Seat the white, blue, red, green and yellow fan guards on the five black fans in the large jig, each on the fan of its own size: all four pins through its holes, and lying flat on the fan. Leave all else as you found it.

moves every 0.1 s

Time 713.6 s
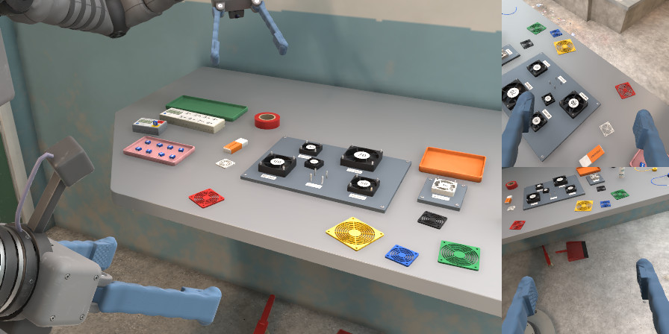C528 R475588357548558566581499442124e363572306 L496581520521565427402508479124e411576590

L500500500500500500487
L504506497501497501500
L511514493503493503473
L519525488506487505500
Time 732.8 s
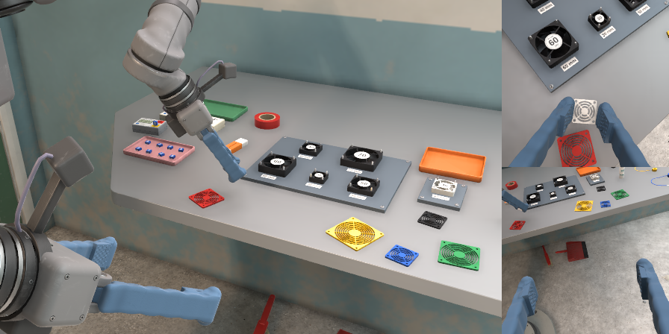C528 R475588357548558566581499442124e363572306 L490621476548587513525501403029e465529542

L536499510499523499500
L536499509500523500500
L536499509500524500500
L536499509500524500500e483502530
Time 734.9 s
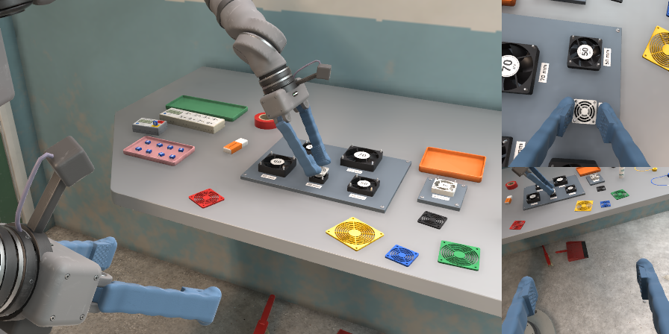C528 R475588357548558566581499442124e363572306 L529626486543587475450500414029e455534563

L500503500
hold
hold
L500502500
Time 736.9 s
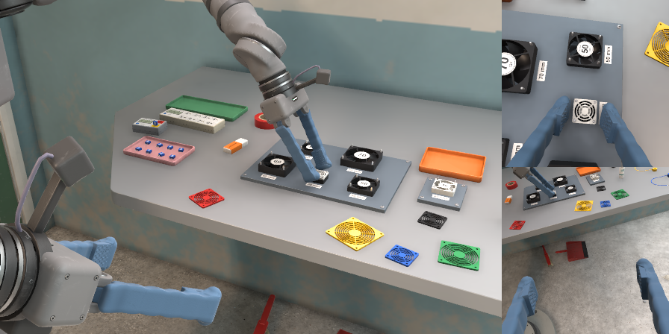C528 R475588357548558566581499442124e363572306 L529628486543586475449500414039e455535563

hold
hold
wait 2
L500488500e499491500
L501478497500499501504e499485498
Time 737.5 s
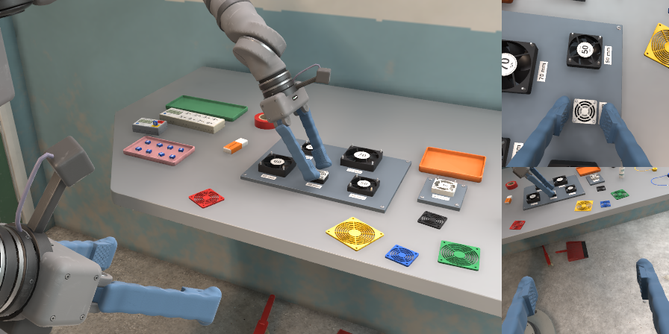C528 R475588357548558566581499442124e363572306 L529627486544586475449500414039e455535563

L506473481
L510478462501499501509
L515487445501499502500
L516495438501499502507
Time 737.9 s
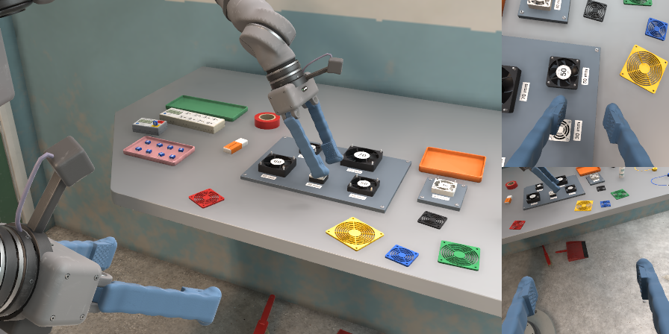C528 R475588357548558566581499442124e363572306 L532620473542587476451500413052e460530555

L517500435
L517502435501499501503e524502437
L516505438e520504438
L514508445501498500500
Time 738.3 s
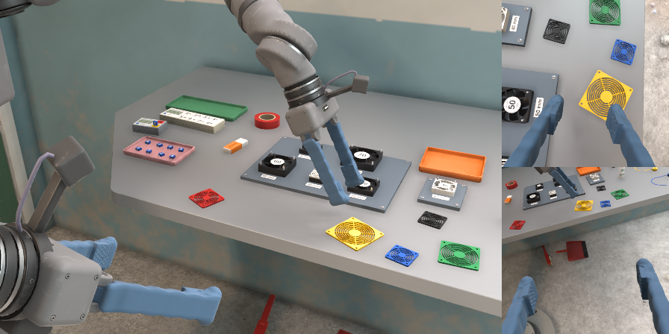C528 R475588357548558566581499442124e363572306 L538621451541588477451500413056e469531534

L510512460
L507514474
L504511487
L502506495
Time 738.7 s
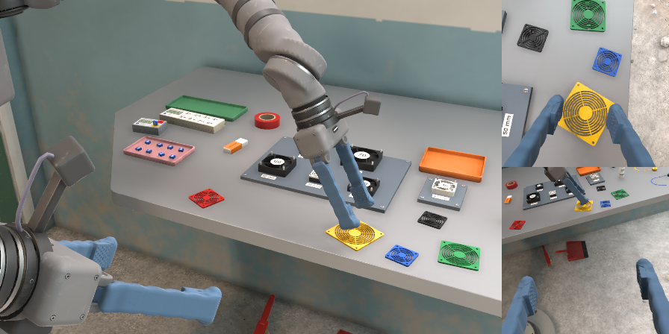C528 R475588357548558566581499442124e363572306 L540625443541589478453500412056e471535521

hold
hold
L504506497500500500484
L508511494
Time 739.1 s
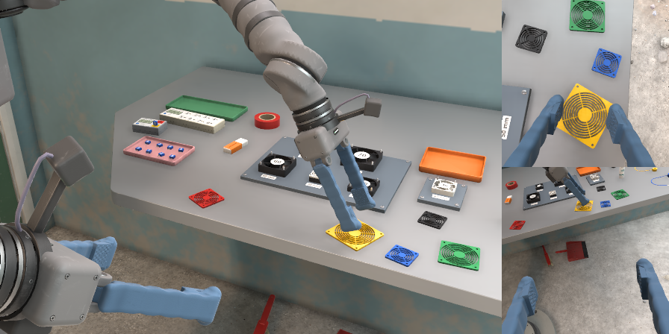C528 R475588357548558566581499442124e363572306 L541626442541588478453500412056e472535521

L509514493
L507514495
L504514497
L501513500
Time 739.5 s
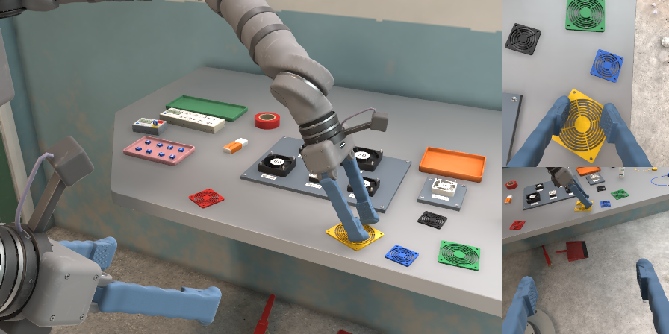C528 R475588357548558566581499442124e363572306 L543631440541588478452500412040e472540517

L495508503
L486506508500500501500
L476506513
L468506517501499502500
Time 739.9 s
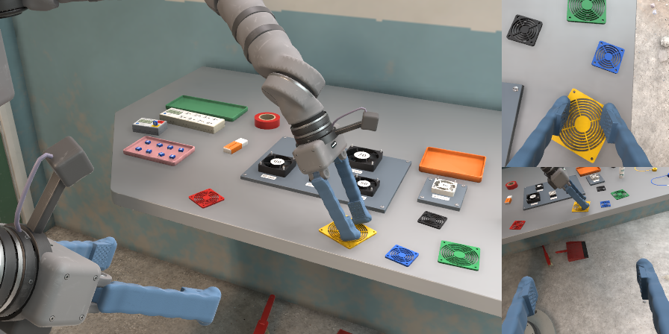C528 R475588357548558566581499442124e363572306 L539631442542588477452500412040e472539520

L463506519501498502500
L461506520501498503500
L460506522502498503500
L459506522e494490524
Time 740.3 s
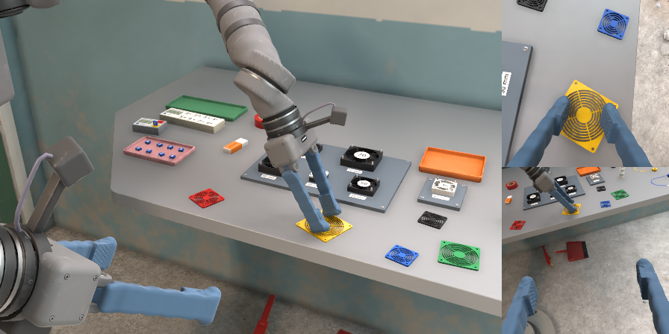C528 R475588357548558566581499442124e363572306 L527631449540589479454500411040e470535529

L459506522501498502500
L460506521501498503500
L465506519
L469506516
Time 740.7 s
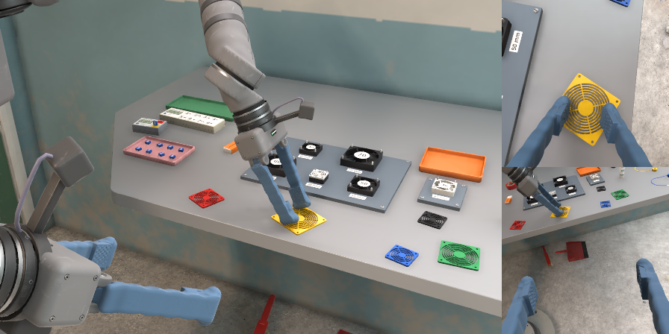C528 R475588357548558566581499442124e363572306 L516631454540590480456500410040e468532537

L475506514501499502500
L480506511
L487506507
hold
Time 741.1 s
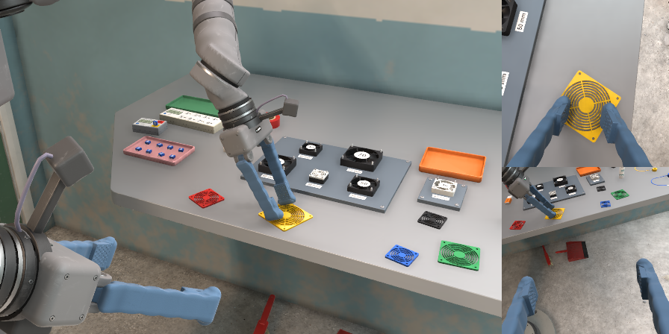C528 R475588357548558566581499442124e363572306 L509631458539590481456500410040e466532541

hold
hold
L498495502
L501485499500501500497e498488501
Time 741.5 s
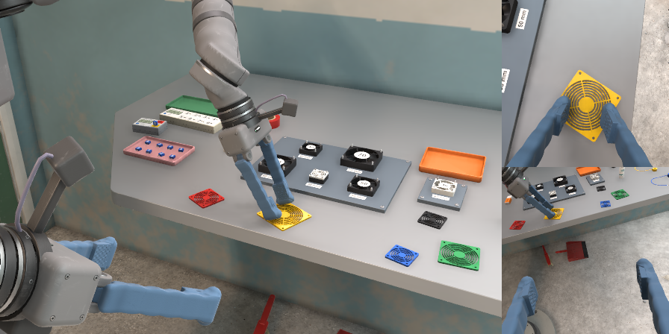C528 R475588357548558566581499442124e363572306 L509631458539590481457500410040e466532541

L517480489499502498500e501488493
L533481477498504497500e505493481
L546489469498504497500
L552495465498504497500
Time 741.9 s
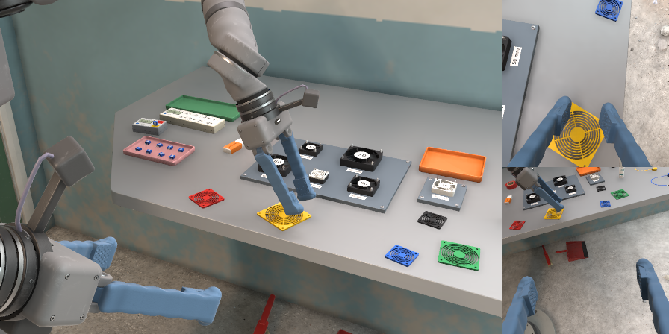C528 R475588357548558566581499442124e363572306 L520625451540589478453500412037e468529536

L554499464498504496500
L555500463498504496497
L555500462498504496500
L554500463497504496500
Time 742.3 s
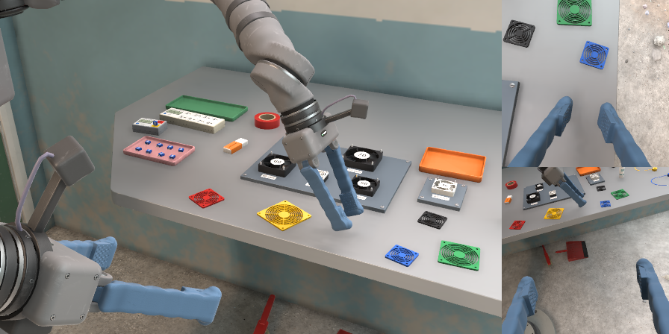C528 R475588357548558566581499442124e363572306 L539625438542587475449500414034e471535523

L552500465497504495500
L547500469498504495496
L537500475498503496500
L527500482
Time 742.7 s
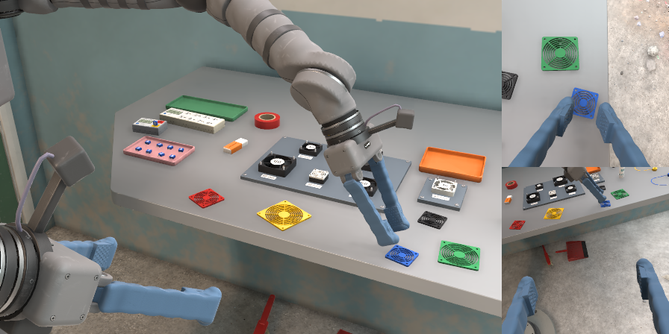C528 R475588357548558566581499442124e363572306 L553625428544585471445500416030e472543508

L516501490499501498500
hold
hold
hold
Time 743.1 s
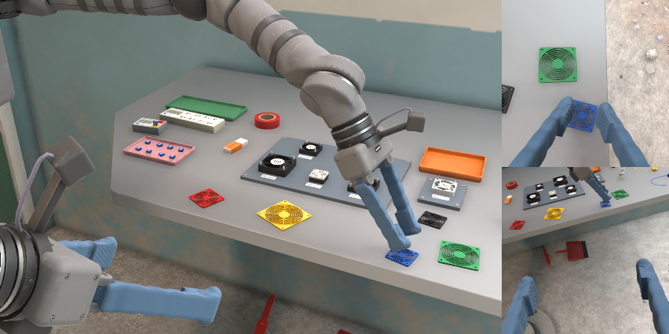C528 R475588357548558566581499442124e363572306 L556625426545584470445500417030e472546504

hold
L506505497500500500480
L512510494
L513515493
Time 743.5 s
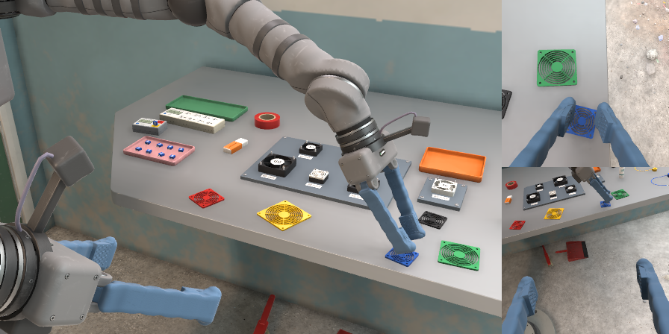C528 R475588357548558566581499442124e363572306 L559627425545584470445500417016e472548501

L510516495
L505516498
L501515499
L495510503
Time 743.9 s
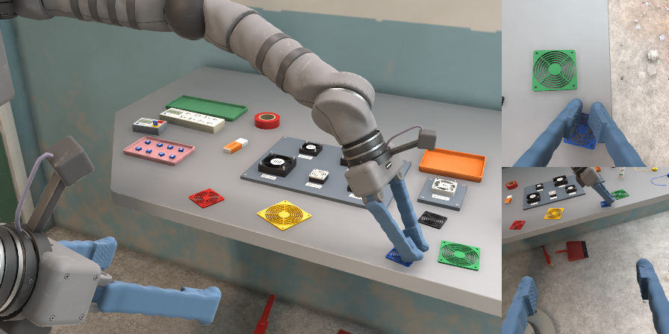C528 R475588357548558566581499442124e363572306 L560631424545584470445500417009e471553496

L487509507501499501500
L478508512502498502500
L470509516502498503500
L466509519502498504500e503480529
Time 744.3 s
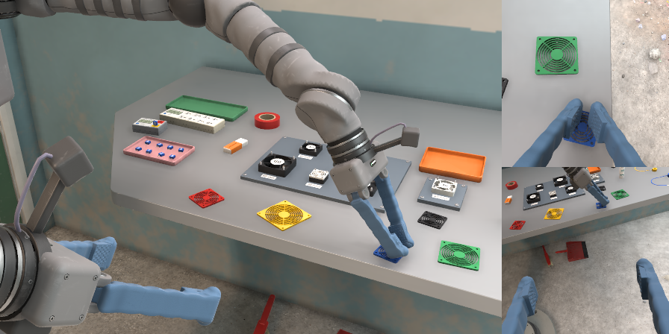C528 R475588357548558566581499442124e363572306 L554631427546584471446500416009e472549503

L464509520502497505500e502480527
L463509521503497505500
L463509520503497505500
L466509519503498505500
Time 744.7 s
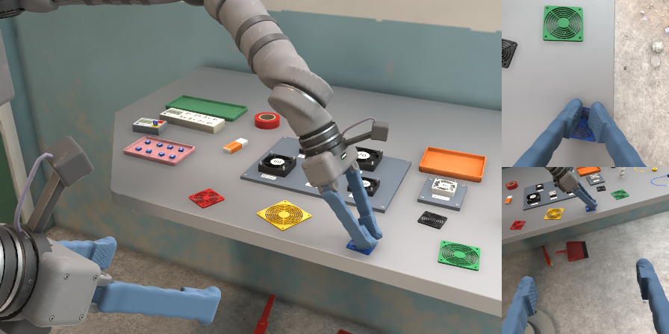C528 R475588357548558566581499442124e363572306 L543632433544586474449500414009e472541513

L469509517503498505500
L475508514
L480507512502498503500
L488500508501499502500
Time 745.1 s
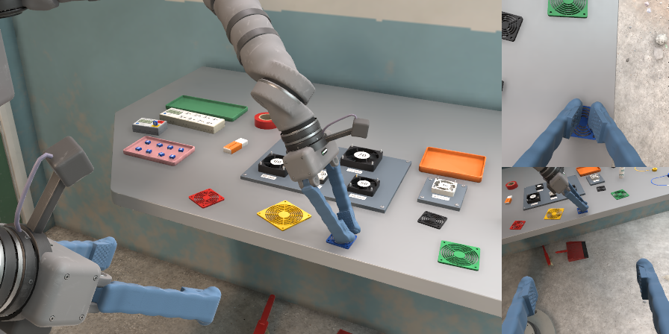C528 R475588357548558566581499442124e363572306 L536632437542588476450500413009e472538518

L494493504501498502500
L498491502500493501500
L500490500500487500521
L500494500500481500500
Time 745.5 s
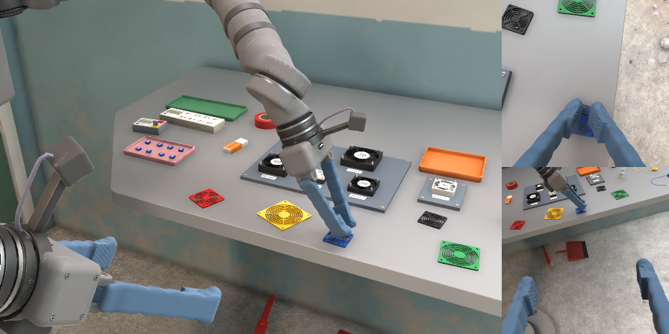C528 R475588357548558566581499442124e363572306 L535629438543588481459500409009e472536518

L501497501500478500500
L501498501500476500500
L500498501500476500500
L500497501501476500500
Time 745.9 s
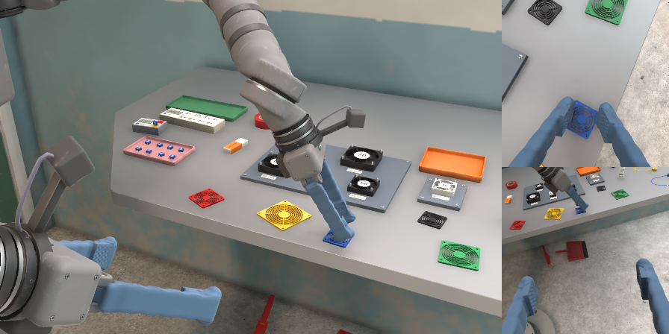C528 R475588357548558566581499442124e363572306 L535628438546588493485499401030e472535512

L500497501501476500500
L500497501501475500500
L500498501500475500500
L500498501500476500500
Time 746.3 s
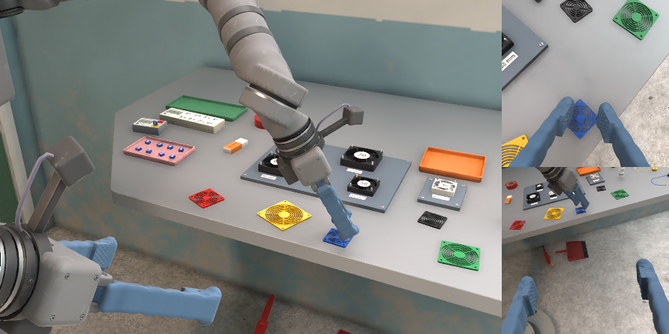C528 R475588357548558566581499442124e363572306 L535628439546589506515500401030e472534503

L499498501500476500500
L499497500501476500500
L499498500501476500500
L499498501501476500500
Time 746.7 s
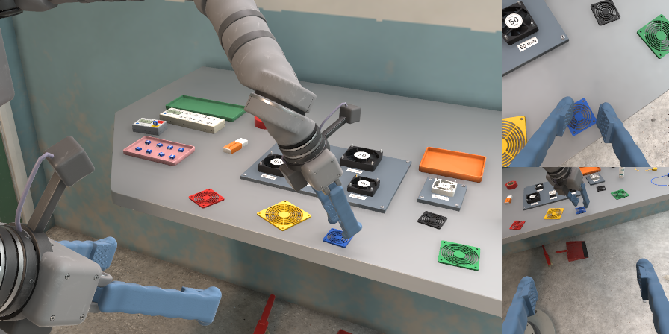C528 R475588357548558566581499442124e363572306 L535627439543589518539500408030e471535494

L499498501500476499500
L499497501500476499500
L499497500500476500500
L499497501500477500500
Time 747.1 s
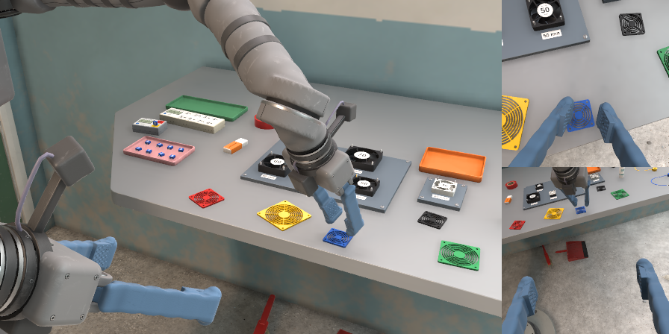C528 R475588357548558566581499442124e363572306 L534626439535589530566500425030e469538486

L499498500501479500500
L499499500501486500500
hold
L500500500500498500500
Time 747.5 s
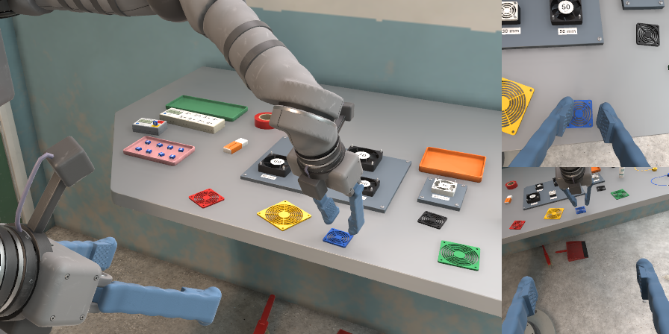C528 R475588357548558566581499442124e363572306 L534626439530588536577500436030e467541478

hold
hold
L501504506500494500484
L502509510500488500500
L502513512500485500500
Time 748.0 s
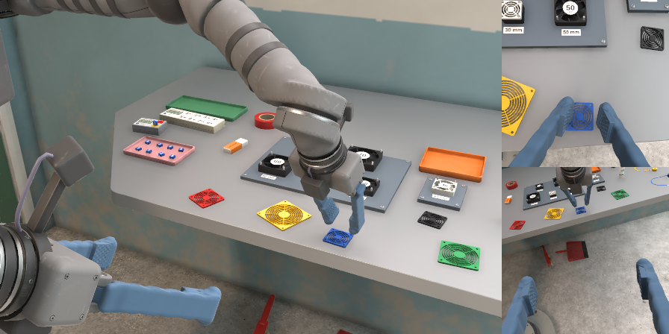C528 R475588357548558566581499442124e363572306 L534627441527588538580500441030e467542477

L502514510500487500500
L501515507
L500514503500496499500
L495511496499498500500
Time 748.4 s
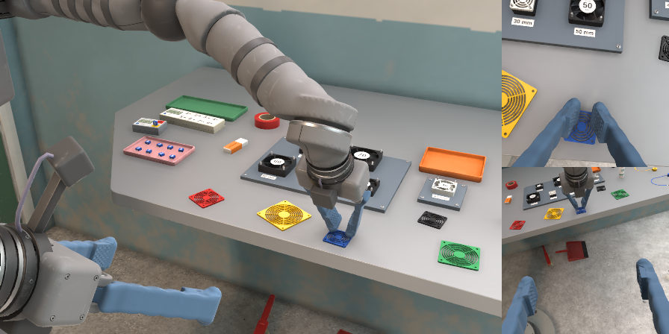C528 R475588357548558566581499442124e363572306 L535632443523589541587500451014e465548474

L490506490499497500500
L483506483498497501500
L479506479498496502500
L480506481497497502500
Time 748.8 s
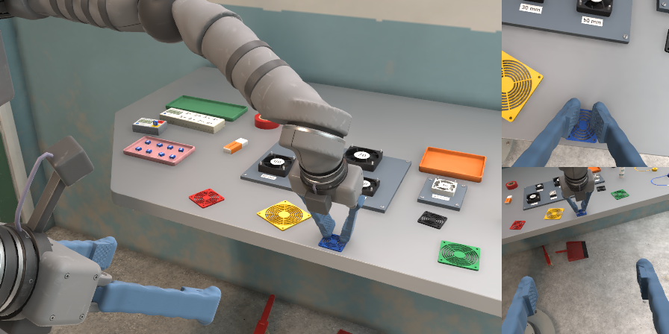C528 R475588357548558566581499442124e363572306 L531632439521589540589499454014e464548472

L483506485498497502500
L488506490
hold
hold
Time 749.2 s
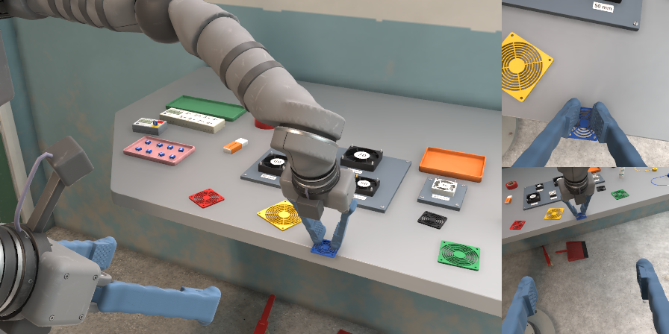C528 R475588357548558566581499442124e363572306 L528632436519590539590499456014e464548471

hold
hold
L498505498
L499505498
hold
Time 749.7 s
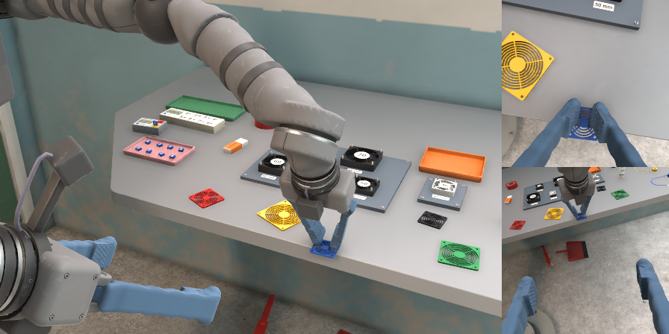C528 R475588357548558566581499442124e363572306 L527632435519590539590500456014e463548471

hold
L499500499
L499496500499500500535
L499495500
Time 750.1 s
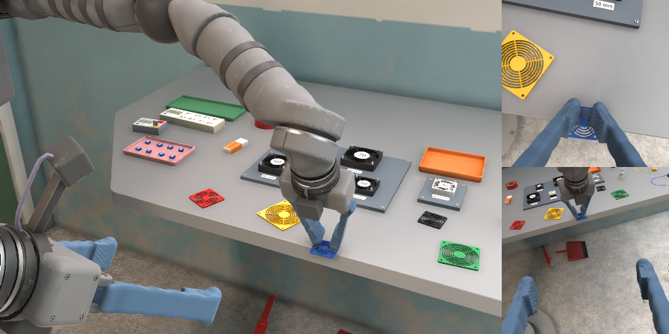C528 R475588357548558566581499442124e363572306 L527631435519590539590500456014e464547471

L500495500500500500500
hold
hold
hold
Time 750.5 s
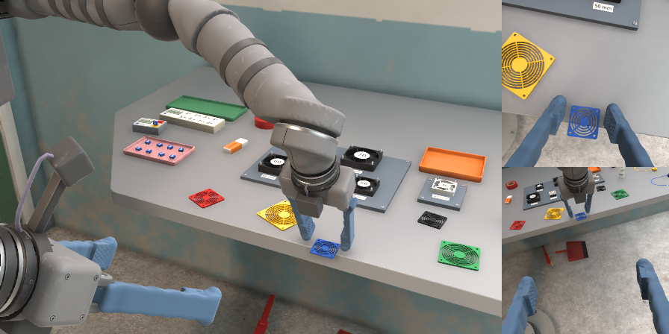C528 R475588357548558566581499442124e363572306 L527630435519590539590500456049e464546471

hold
hold
L497503492
L495505484500501500500
L495507484
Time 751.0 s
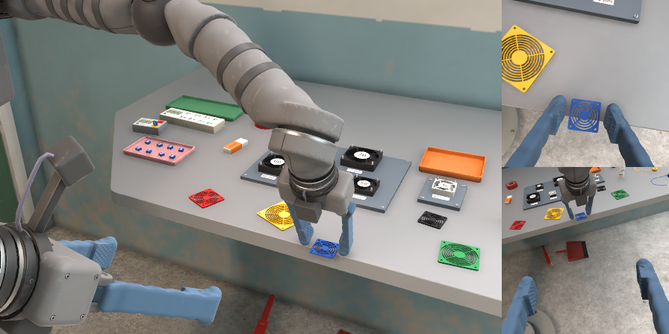C528 R475588357548558566581499442124e363572306 L526631433519590539590500456049e463548469

L498506491
hold
L500503499
hold
